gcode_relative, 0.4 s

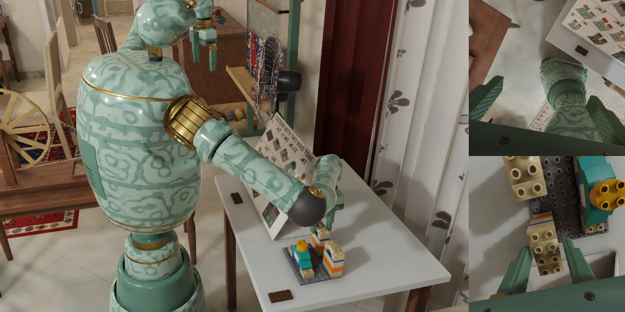R 447 -319 90, 0 0 -100, -95 30 0, 42. L 352 225 484, 1 2 -100, 1 -100 -2, 110. Base. Camera -320 -1088 932, 45 75 -49, 85 -52 -1

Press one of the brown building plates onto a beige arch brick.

T1 G91 G1 X-14.7 Y-4.8 Z45.3 A0.0 B0.0 C1.6 S41.9
